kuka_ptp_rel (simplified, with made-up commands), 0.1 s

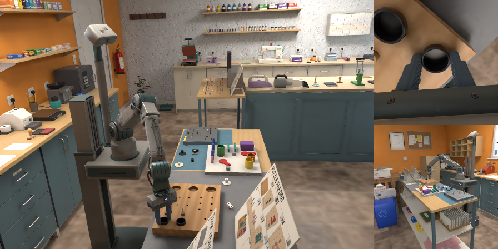R joints 48 51 -19 78 18 54 -22, 374 -527 50, -1 0 -100, -75 -66 1, 38. Torso joints 532. Base. Camera 592 -1512 814, -10 94 -34, 99 9 -4

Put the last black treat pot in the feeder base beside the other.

PTP_REL {A1 -0.01, A2 -0.06, A3 0.00, A4 0.09, A5 0.00, A6 -0.04, A7 -0.01}
GRIP(50.5)
